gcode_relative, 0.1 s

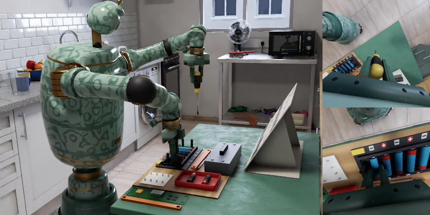R 418 -58 35, 9 -1 -100, 8 100 0, 17. L 431 310 274, -3 5 -100, 78 63 1, 29. Base. Camera 768 -1375 568, -28 93 -24, 96 28 -3

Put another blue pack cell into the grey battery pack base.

T1 G91 G1 X0.4 Y0.2 Z-1.9 A-0.1 B1.1 C0.0 S0.1
T2 G91 G1 X0.0 Y0.0 Z0.0 A0.0 B0.0 C0.0 S19.0
